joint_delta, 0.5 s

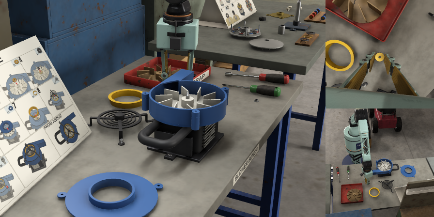R joints 24 46 104 0 30 76, 733 -311 25, 0 0 -100, -99 17 0, 37. Torso joints 104. Base. Camera 817 1106 603, -3 -92 -40, -100 3 0

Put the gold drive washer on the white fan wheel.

R504490531499478495497 B500500500
